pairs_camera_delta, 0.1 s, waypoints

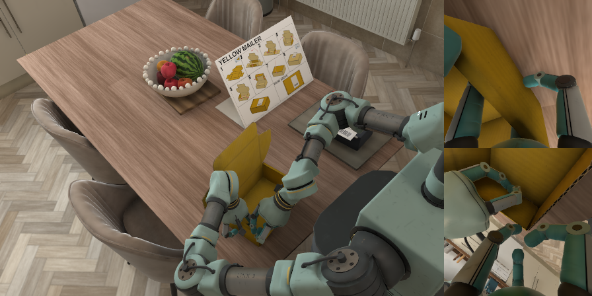R 101 250 1148, -44 66 61, 65 70 -28, 10, tips 0 -1 146, 17 10 108, -16 10 108. L 58 264 1250, 22 67 71, -66 64 -40, 4, tips 0 18 133, 9 -4 132, -2 -2 135. Base. Camera 1127, -9 -65 -75

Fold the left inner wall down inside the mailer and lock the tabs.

R: position x=-2 y=-6 z=-7 rotation rx=-0.3 ry=+1.5 rz=-1.1 grip=+7 thumb thumb_x=+0 thumb_y=-11 thumb_z=+6 index index_x=+0 index_y=+0 index_z=+0 middle middle_x=+0 middle_y=+0 middle_z=+0 | L: position x=-1 y=-1 z=-2 rotation rx=+0.3 ry=+0.1 rz=-0.2 grip=-4 thumb thumb_x=+0 thumb_y=-7 thumb_z=-4 index index_x=-8 index_y=+4 index_z=-7 middle middle_x=+12 middle_y=+8 middle_z=-11 | base forward=+0 left=+0 turn_left=+0.0
